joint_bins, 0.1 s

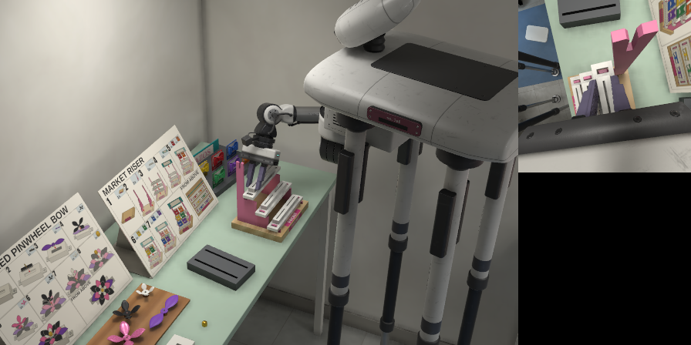R joints 82 77 -91 140 -78 78 -46, 517 48 934, -12 48 -87, 97 23 0, 21. Torso joints 677. Base. Camera -627 1397 2113, 54 -65 -54, -77 -64 0

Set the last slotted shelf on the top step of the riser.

128 127 125 128 126 127 127 1 128 128 128 128
